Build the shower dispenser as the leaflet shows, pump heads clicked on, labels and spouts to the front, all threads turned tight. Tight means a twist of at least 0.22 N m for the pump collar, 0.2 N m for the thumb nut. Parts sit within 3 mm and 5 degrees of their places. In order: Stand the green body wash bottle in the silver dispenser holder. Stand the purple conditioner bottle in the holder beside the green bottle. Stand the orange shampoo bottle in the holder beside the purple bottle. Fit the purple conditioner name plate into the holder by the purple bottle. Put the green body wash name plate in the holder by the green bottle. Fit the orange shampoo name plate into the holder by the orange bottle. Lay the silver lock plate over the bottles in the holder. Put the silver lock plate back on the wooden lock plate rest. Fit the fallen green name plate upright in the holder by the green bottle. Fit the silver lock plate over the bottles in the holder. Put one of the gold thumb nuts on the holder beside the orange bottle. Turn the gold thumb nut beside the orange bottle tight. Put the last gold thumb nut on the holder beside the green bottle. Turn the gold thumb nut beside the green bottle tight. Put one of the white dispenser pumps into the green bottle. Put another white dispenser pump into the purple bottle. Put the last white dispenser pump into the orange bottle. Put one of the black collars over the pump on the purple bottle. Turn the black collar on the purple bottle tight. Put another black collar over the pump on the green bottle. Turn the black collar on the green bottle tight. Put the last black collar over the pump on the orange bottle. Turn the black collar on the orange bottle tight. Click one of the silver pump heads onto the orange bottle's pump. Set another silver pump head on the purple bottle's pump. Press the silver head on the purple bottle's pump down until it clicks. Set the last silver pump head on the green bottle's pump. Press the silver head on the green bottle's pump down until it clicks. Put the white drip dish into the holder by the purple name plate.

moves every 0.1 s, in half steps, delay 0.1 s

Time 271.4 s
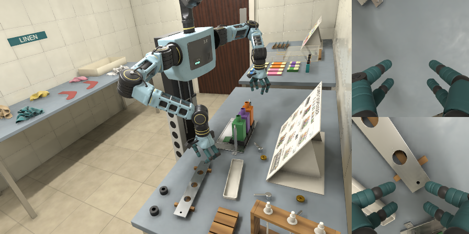C527 R509659448502600500454501589041t519472613i519528613m481528613r481472613e443564459 L606641570500600500457500590061t519539631i519461631m481462631r481538631e613562643

R577502637502584496500
R577504637502584496500
R576504635502584496500
R574504631502582496500
R565504616500572496500e603538494
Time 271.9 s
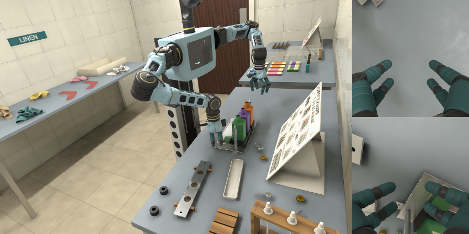C527 R524659475503600499511501599041t519472613i519528613m481528612r481472613e458569455 L606641571500600500457500590061t519539631i519461631m481462631r481538631e613562643

R552504595500558496500
R534502562500538496500
hold
hold
hold
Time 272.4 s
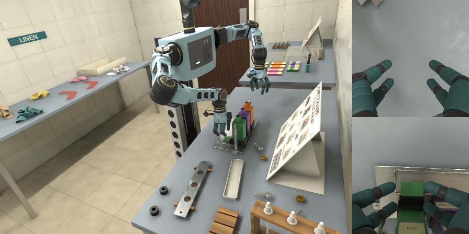C527 R535660493504600497547501589041t519472613i519528613m481528612r481472613e474575454 L606641571500600500457500590061t519539631i519461631m481462631r481538631e613562643

hold
hold
R500522500
R500542500
R500556500
